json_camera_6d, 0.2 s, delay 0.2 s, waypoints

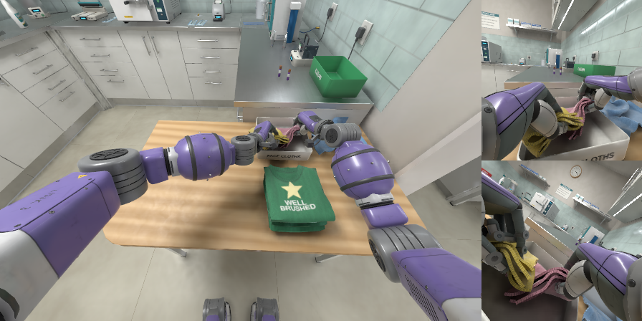R 225 -125 661, -13 22 97, -21 -96 19, 0, tips 15 37 123, 16 58 125, 7 45 62, -10 43 55. L 141 -84 619, 66 24 71, 4 94 -35, 0, tips 12 -38 123, 16 -58 124, 7 -45 63, -10 -43 55. Base. Head 0 52. Camera 1310, 0 -62 -78
{"right": {"position": [0.225, -0.125, 0.661], "rotation": [-0.969, 0.182, -0.170, -0.214, -0.958, 0.193], "gripper": 0.000, "thumb": [0.015, 0.037, 0.123], "index": [0.016, 0.058, 0.125], "middle": [0.007, 0.045, 0.062], "ring": [-0.010, 0.043, 0.055]}, "left": {"position": [0.141, -0.084, 0.619], "rotation": [0.750, -0.255, -0.610, 0.035, 0.937, -0.348], "gripper": 0.000, "thumb": [0.012, -0.038, 0.123], "index": [0.016, -0.058, 0.124], "middle": [0.007, -0.045, 0.063], "ring": [-0.010, -0.043, 0.055]}, "base": [0.000, 0.000, 0.000], "head": [-0.002, 0.902]}

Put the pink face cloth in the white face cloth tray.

{"right": {"position": [0.225, -0.120, 0.669], "rotation": [-0.969, 0.182, -0.169, -0.214, -0.958, 0.193], "gripper": 0.000, "thumb": [0.017, 0.050, 0.119], "index": [0.019, 0.043, 0.119], "middle": [0.007, 0.044, 0.064], "ring": [-0.010, 0.042, 0.056]}, "left": {"position": [0.141, -0.082, 0.624], "rotation": [0.739, -0.281, -0.612, 0.040, 0.925, -0.378], "gripper": 0.000, "thumb": [0.017, -0.052, 0.118], "index": [0.018, -0.045, 0.120], "middle": [0.007, -0.045, 0.063], "ring": [-0.010, -0.043, 0.056]}, "base": [0.000, 0.000, 0.001], "head": [-0.001, 0.902]}
